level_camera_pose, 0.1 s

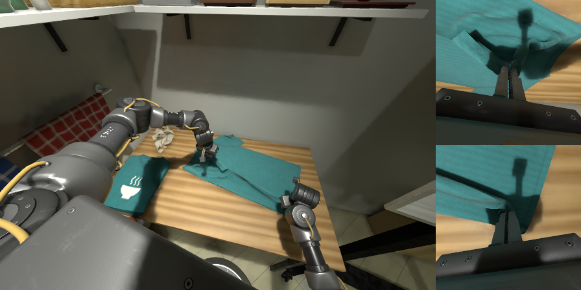R 342 715 285, 10 97 22, 99 -11 1, 3. L -45 648 542, 10 97 24, -92 0 40, 4. Base. Head 23 46. Camera 776, 0 72 70, 100 0 0
R586679321510597522599489501003 L489662385510597524408500540004 B500500500 E500500

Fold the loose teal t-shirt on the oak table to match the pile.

R585678320510597523598487512000 L487659382510596524408500540006 E499500
